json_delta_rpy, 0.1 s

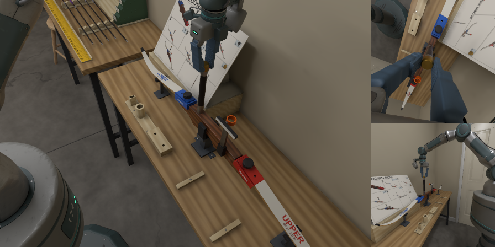R 618 248 351, 0 0 -100, 89 46 0, 25. Base. Camera 389 -381 843, 17 63 -76, 97 -23 3

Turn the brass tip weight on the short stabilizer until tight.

{"arm": {"position": {"x": 0.4, "y": -3.5, "z": 0.0}, "rotation": {"roll": 0.0, "pitch": 0.0, "yaw": -12.9}, "grip": 0.02}}
